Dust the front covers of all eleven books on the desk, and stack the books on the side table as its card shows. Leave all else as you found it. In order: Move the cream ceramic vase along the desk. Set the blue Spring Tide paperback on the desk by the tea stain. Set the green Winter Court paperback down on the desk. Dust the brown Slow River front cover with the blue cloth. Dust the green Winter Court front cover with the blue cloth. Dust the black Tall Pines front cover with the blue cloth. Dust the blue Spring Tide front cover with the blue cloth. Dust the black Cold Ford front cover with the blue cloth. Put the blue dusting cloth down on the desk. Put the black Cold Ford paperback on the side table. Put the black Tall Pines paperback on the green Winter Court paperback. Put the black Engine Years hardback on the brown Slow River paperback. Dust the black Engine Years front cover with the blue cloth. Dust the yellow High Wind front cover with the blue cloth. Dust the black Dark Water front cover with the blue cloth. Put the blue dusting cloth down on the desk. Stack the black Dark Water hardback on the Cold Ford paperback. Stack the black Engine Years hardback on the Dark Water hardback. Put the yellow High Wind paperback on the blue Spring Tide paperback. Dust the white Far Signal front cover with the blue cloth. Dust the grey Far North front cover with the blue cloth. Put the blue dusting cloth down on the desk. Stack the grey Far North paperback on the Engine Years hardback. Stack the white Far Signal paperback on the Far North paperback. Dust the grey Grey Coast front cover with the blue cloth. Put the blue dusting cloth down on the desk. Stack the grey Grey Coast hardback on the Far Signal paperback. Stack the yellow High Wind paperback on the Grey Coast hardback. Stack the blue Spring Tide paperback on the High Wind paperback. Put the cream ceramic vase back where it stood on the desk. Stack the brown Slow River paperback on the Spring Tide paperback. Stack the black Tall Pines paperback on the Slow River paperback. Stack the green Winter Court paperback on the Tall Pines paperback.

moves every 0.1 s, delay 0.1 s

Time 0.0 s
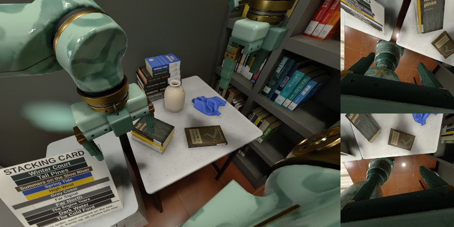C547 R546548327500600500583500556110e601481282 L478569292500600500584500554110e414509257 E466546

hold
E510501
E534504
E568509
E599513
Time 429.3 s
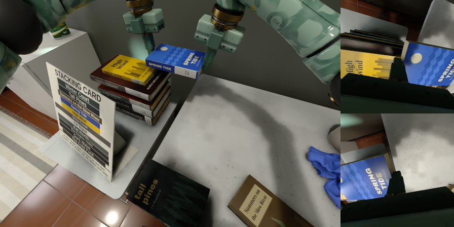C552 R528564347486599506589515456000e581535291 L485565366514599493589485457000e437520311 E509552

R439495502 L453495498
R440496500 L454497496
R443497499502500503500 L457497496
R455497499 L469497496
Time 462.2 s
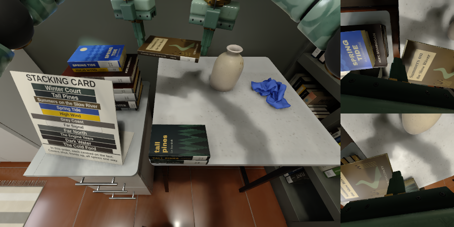C552 R529556353494600502595506469000e567520291 L480557368505600499595495470000e436517311 E509552

B511512527
B512514531
B513515534
B514516537
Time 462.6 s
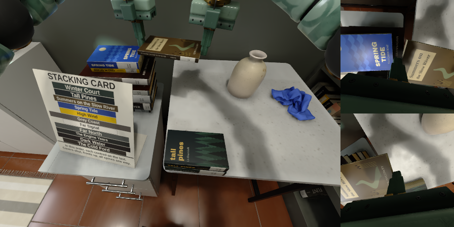C552 R529556353495600502595506469000e568520290 L480557368505600499595495470000e437517310 E509552

B515516538
B515516537
B514516535
B513515533
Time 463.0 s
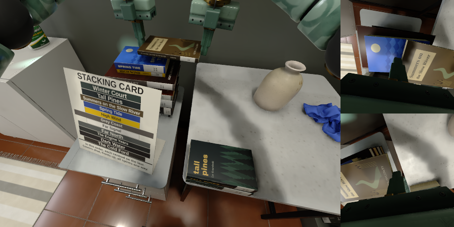C552 R529556353495600502595506469000e568520290 L480557368505600499595495470000e437517310 E509552

B511512529
B509510524
B507508518
B505505511
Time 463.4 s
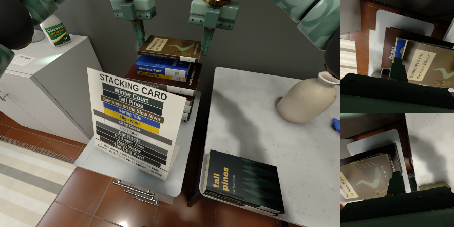C552 R529556353495600502595505469000e567520291 L480557368505600499595494470000e436517310 E509552

B502502505
hold
hold
hold
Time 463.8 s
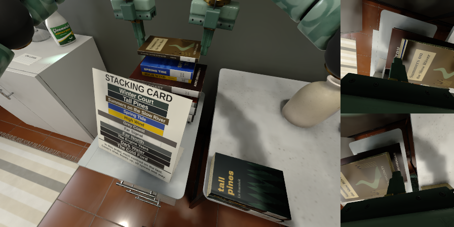C552 R529556353495600502595506469000e566520292 L480557368505600499595495470000e435517310 E509552

hold
R491502499501499503500 L507501496499500497500
R490506499 L505505495
R490510499 L505510495
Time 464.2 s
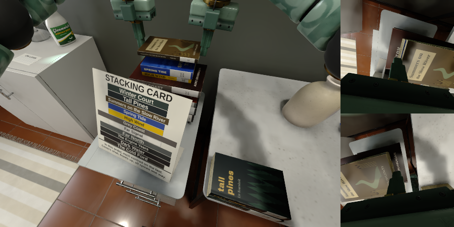C552 R528557353495600502595506470000e566520292 L479558368505600499595494471000e435517310 E509552

R491512499 L507512496
R493508499 L508507496
R493502499 L508501496
hold
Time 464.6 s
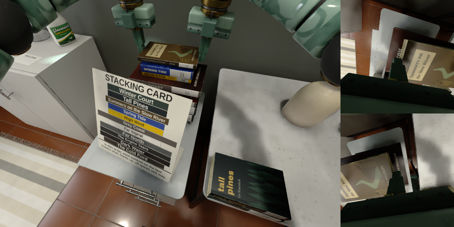C552 R528561353494600502595506470000e567523292 L479562367506600498595494471000e433520311 E509552

hold
hold
R493499499 L508499497
R493501499 L508501496
R493503499 L508503496
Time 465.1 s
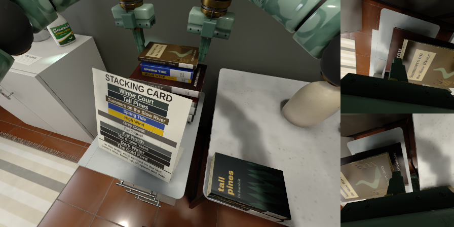C552 R528562353494600502595506470000e567523292 L479562367506600498595494471000e433520311 E509552

R492504499 L508504496
R492504499 L508503497
R493503499 L508503496
R493503499 L508504496
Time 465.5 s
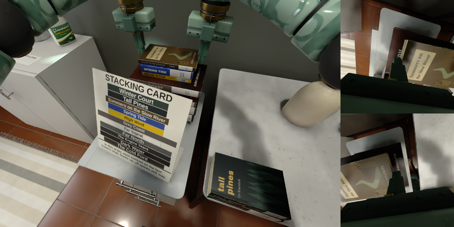C552 R528564353495600502595506470000e568524292 L479564368506600498595494471000e432521311 E509552

R500499499500500500500 L500499499500500500500
hold
hold
hold
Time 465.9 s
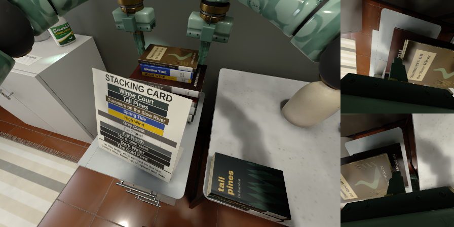C552 R528564353495600502595505470000e568524292 L479564368505600499596495471000e432521311 E509552

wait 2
R502499498 L497499500
R506499497 L494499501
R510499497 L490499502
R510499497 L489499502
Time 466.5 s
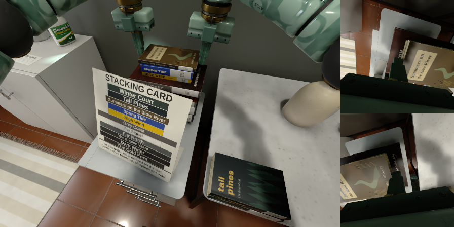C552 R529564353495600502595506470000e570525292 L478564368506600499595494471000e432521311 E509552

R507499497
hold
L500499499
hold
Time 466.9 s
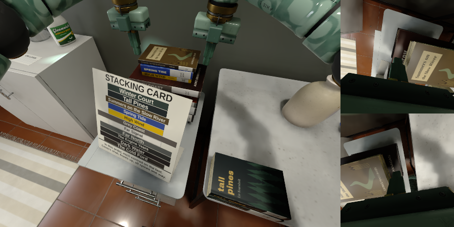C552 R532564352495600502595506470000e573525292 L475564369506600499595494471000e430521311 E509552

R500498499 L499498499
R501491499 L499491500
R501483499 L499483500
R501479499 L499479499
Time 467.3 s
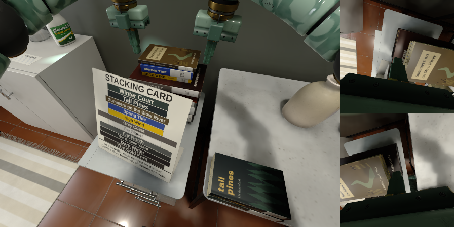C552 R532562352495600502595506470000e573524291 L474562369506600498595494471000e430521311 E509552

R501480499 L499480499
R500488499 L499488500
L500495500
hold
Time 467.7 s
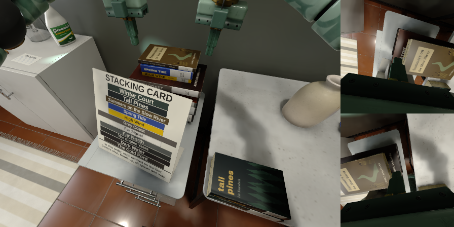C552 R533555352495600502595506470000e571520291 L474556369506600499595494471000e432517310 E509552

hold
B499500500
B490500500
B475500501
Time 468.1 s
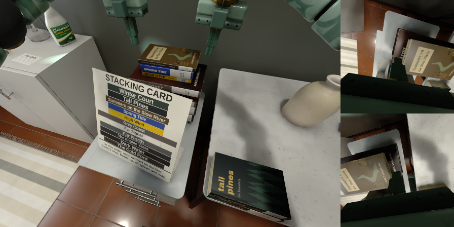C552 R532556352495600502595506470000e571520291 L474556369506600498595494471000e432517310 E509552

B461500501
B455499501
B456499502
B465498502
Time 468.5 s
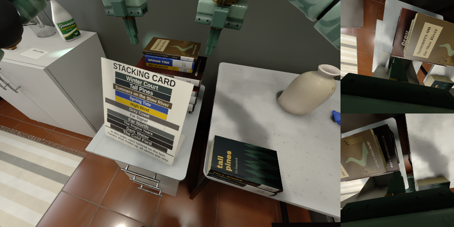C552 R532555352495600503595506470000e573520294 L474555369506600499595494471000e432517313 E509552

R501505506 L501506505 B482499500
hold
hold
hold
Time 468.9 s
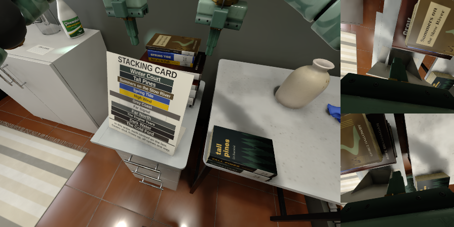C552 R532556352495600502595506470000e571520291 L474556369506600498595494471000e432517310 E509552

hold
hold
hold
hold
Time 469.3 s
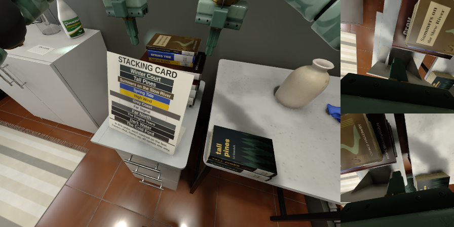C552 R532555352495600502595506470000e571520291 L474556369506600499595494471000e432517310 E509552

hold
R504497493 L505497493
R509495486500500501500 L511495486500500499500
R518491474 L520490474
R524488465500500502500 L527486465499500498500
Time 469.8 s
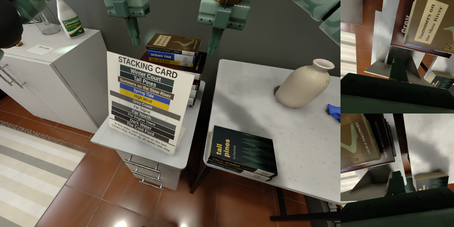C552 R534555350494600502595506470000e576519290 L476555366506600499595494471000e431516310 E509552

R528487459500500503500 L532485459499500498500
R530488457 L533488457499500497500
R531491456499500502500 L534491456499501497500
R530493456499500502500 L535493456498501497500
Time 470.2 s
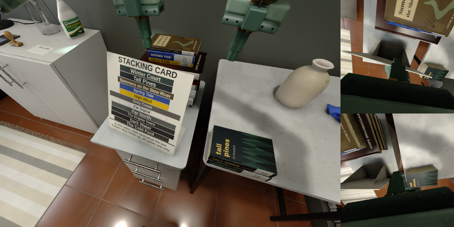C552 R545550334491600504595509470000e596517282 L488550351509600498595491471000e427511308 E509552

R531496456499500503500 L536495456
R532498456499500503500 L536497456498500498500
R531499456499500502500e538508463 L536499456499501497500
R531499456500500502500 L536499456499501497500
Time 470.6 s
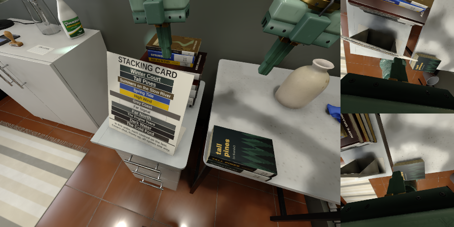C552 R558548316488599505594513470000e615517268 L503548332511599497595488470000e430507307 E509552

R531500456499501502500 L535499456499500497500
R531500456499500502500 L536500456498500497500
R530505458499500502500 L535505457
R528513461500500502500 L533513461499501498500
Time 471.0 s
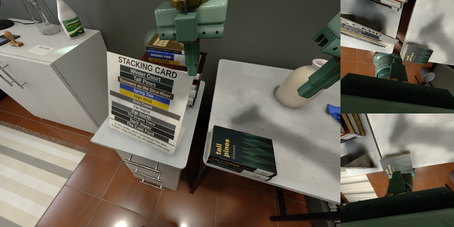C552 R570548298485599506594516470000e628520250 L517548314515599496594484470000e437504306 E509552

R522529469500500502500 L526528469499501498500
R515542479 L516542479
R507550490 L507551490
R502551496 L502553497500500499500
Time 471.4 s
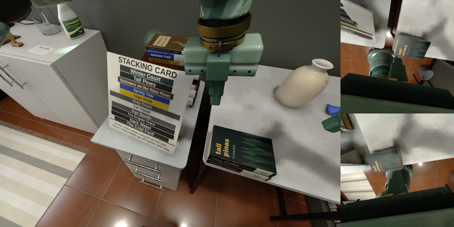C552 R579559285482598507593519470000e636529232 L528559301517598494594482470000e445508308 E509552

R500551498500499501500 L500553499e499538511
R499548499 L499549500e499537509
R499537500 L499538500e500526505
R500523500 L500524500
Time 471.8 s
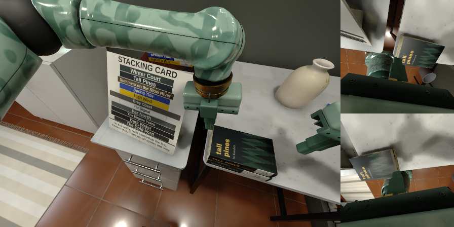C552 R580581284482598506593519470000e637536227 L528581300517598494593482470000e446522311 E509552

R500511499 L500511499
hold
hold
hold
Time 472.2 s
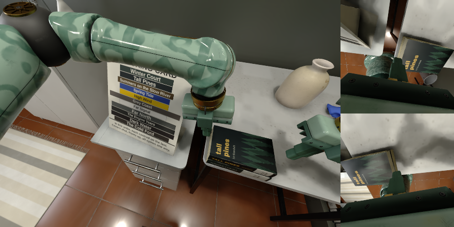C552 R580588284482598506593519470000e637538226 L528588300518598494593481470000e447526312 E509552

R500505501 L500506500
R500512501500501500500 L501514501
R499519501 L502520501
R499521501 L502522500500501500500
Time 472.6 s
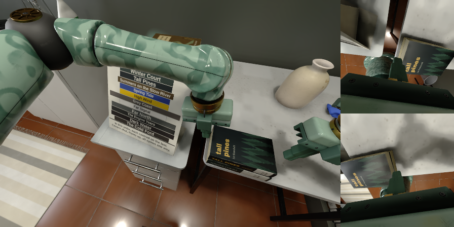C552 R580591285482598506593519469000e637539227 L529592300518598494593481470000e447528312 E509552

R498520500 L502521499
R497516500 L503516499
R494509501 L505509498
R491502502 L508503497
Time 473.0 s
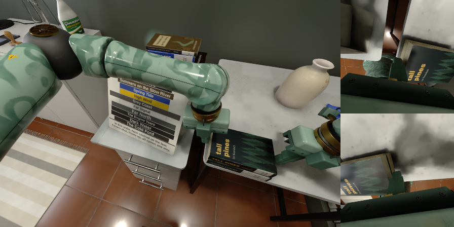C552 R579599285482598506593519469000e637541227 L530600300518598494593481469000e449534312 E509552

R490499502 L509500496
R492499502 L508499496
R493499502
L506499497
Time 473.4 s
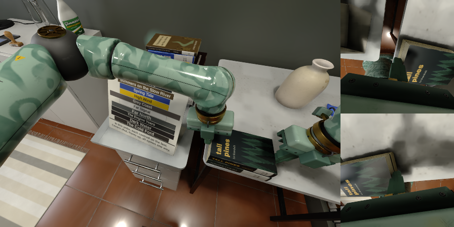C552 R577599286484599505593517469000e636542231 L532600300516599494593483469000e452534312 E509552

hold
hold
R494493501 L506492496
R493484501 L505483497
R491470505 L502469500
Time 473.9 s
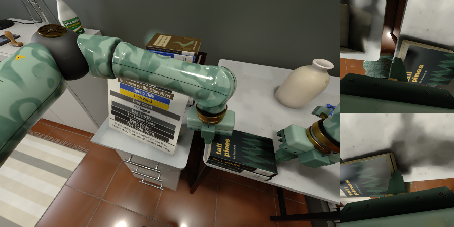C552 R577599286484599505594517469000e636542231 L532599300516599495594484469000e452533312 E509552

R488459510501499502500 L498458504499499497500
R484453515501498502500 L495451509499498497500
R482450518 L492448512499498497500
R482449519500498502500 L492447512499498497500
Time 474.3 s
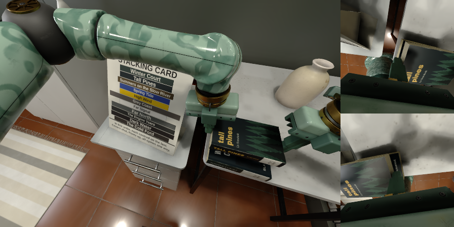C552 R575584290484599505594516470000e635537237 L530585303516599496594484470000e449523311 E509552

R482448520 L492447512
R481448520501498503500 L492447512498498498500
R481448519501498503500 L491448513
R480450521501498502500 L490448514499498497500
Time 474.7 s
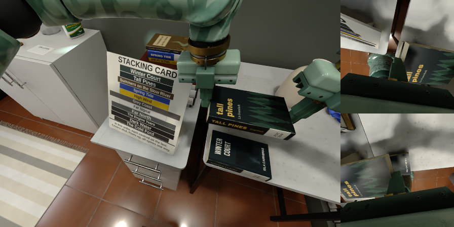C552 R570563298484599504595516473000e630528249 L524564309516599496595484473000e443511309 E509552

R477453524501498502500 L488452516499498497500
R473460530501497502500 L483459521499497497500
R468468536501496503500 L479469527499497498500
R464480541501496503500 L476480532499496498500
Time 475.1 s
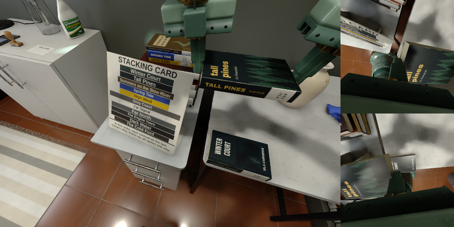C552 R563544308484599504596516476000e621516260 L517545318516599497596483476000e437502305 E509552

R463491544501496502500 L474490534499496497500
R461498545501495502500 L473498534499496497500
R461501545501495503500 L473502534500496498500
R461505544501495503500 L474505534500496498500
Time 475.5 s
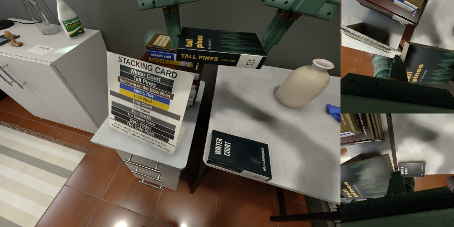C552 R551540326484599502597516482000e604511275 L504540333516599497597483482000e431503305 E509552

R461507543502496503500 L475508534500496497500
R461510542502496503500 L476511533500496497500
R462510539502496503500 L478511530500496497500
R469509529501496503500 L486508522500497498500
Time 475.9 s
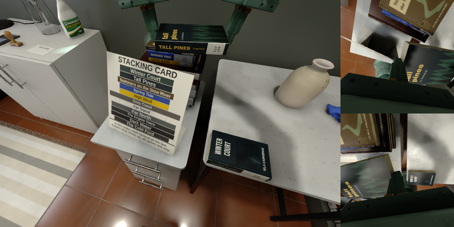C552 R538543345484599501598516488000e583513286 L491544349516599498598483489000e427508306 E509552

R477505518 L494505513
R485502508 L502501504
L506499499500500497500
hold
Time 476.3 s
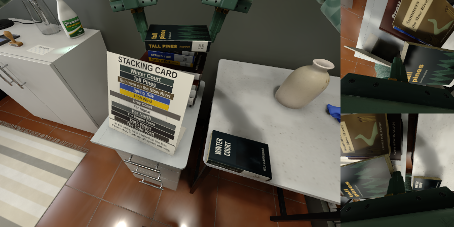C552 R532547354484599501598516491000e568515290 L485548357516599499598484492000e427511307 E509552

R491498498501499503500
hold
hold
hold
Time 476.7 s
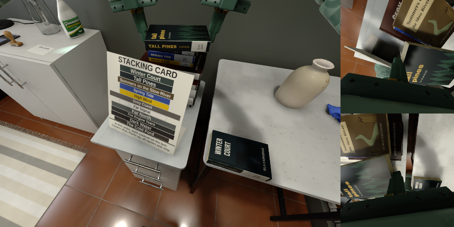C552 R532547354484599501598516491000e568515290 L485548357516599499598484492000e426511307 E509552

hold
B501501499
B501503498
B502504497
R490498498 B502504497
B503505496
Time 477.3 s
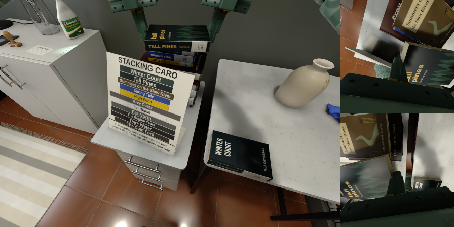C552 R532547354484599501598516491000e568515290 L485548357516599499598484492000e426511307 E509552

B503506495
B504507495
B504508495
B505509494
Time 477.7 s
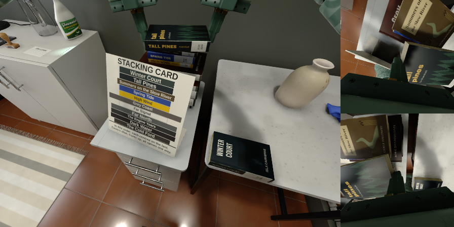C552 R531547354484599501598516491000e568515290 L485548357516599499598484492000e426511307 E509552

B505509493
B505509493
B505509493
B506510493
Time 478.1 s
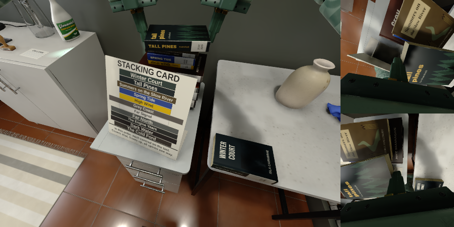C552 R531547354484599501598516491000e568515290 L485548357516599499598484492000e426511307 E509552

B506510493
B505509493
B505509493
B505509493
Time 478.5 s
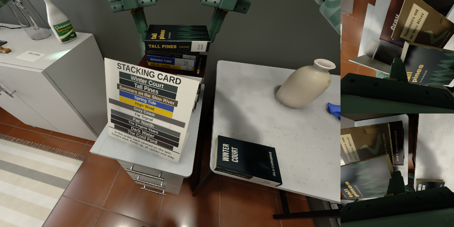C552 R531547354484599501598516491000e568515290 L485548357516599499598484492000e427511307 E509552

B505509494
B504508494
B504507494
B504507495
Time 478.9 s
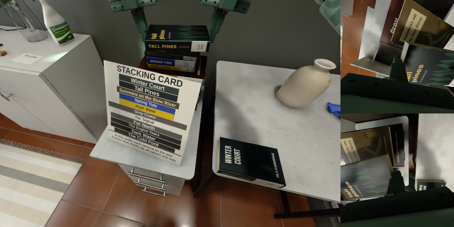C552 R531547354484599502598516491000e568515290 L485548357516599499598484492000e427511307 E509552

B503506496
B503505497
L508497496 B502504497
B502503497
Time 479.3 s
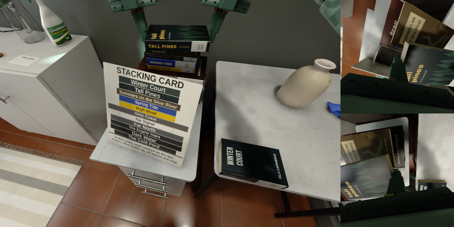C552 R531547354484599502598516491000e568515290 L485548357516599499598484492000e427511307 E509552

R491498498
hold
B500501500
B501502499
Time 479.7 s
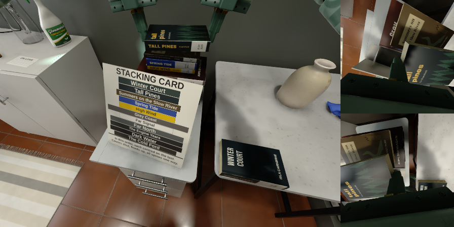C552 R531547354484599502598516491000e568515290 L485548357516599499598484492000e426511307 E509552

B501502498
B502503498
B502504497
B503505496
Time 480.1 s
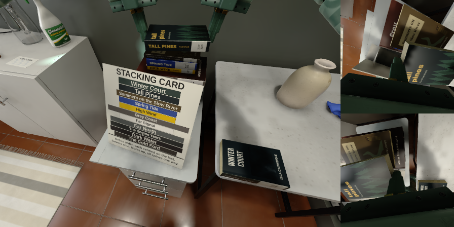C552 R531547354484599502598516491000e568515290 L485548357516599499598484492000e426511307 E509552

B503506496
B504507495
B504508494
B505508494
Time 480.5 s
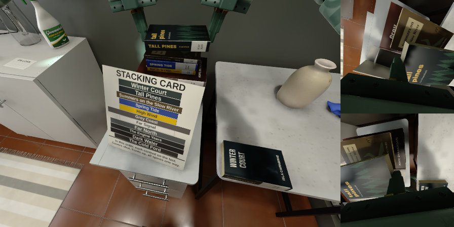C552 R531547354484599502598516491000e568515290 L485548357516599499598484492000e426511307 E509552

B505509494
B505509493
B505509493
B505510493
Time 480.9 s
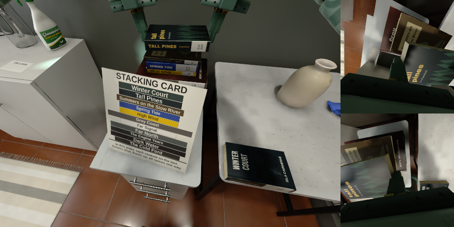C552 R531547354484599502598516491000e568515290 L485548357516599499598484492000e426511307 E509552

B505510493
B505510493
B505509493
B505509493
